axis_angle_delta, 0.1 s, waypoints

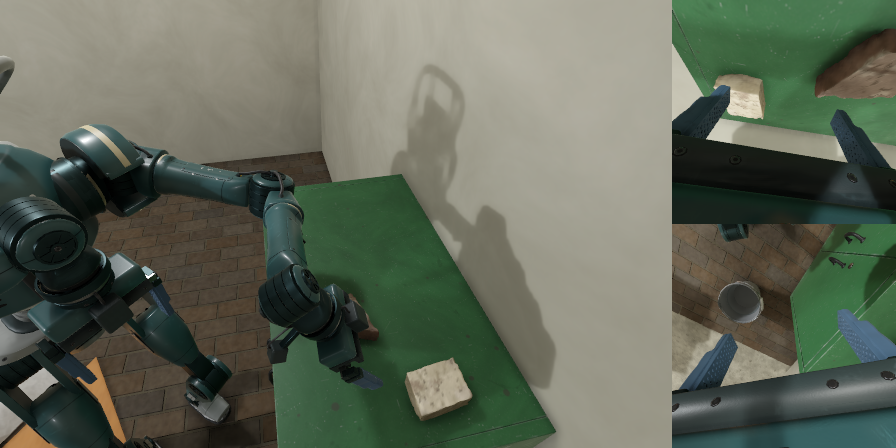R 351 30 181, 0 0 -100, 0 100 0, 110. L 618 245 93, 37 37 -85, -69 73 2, 110. Camera 726 -5 624, -40 61 -68, 83 55 0

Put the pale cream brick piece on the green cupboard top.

right position: 0.0 0.0 0.0
left position: 5.2 -4.1 0.3; rotation: 0.57 -0.55 0.61 13.9
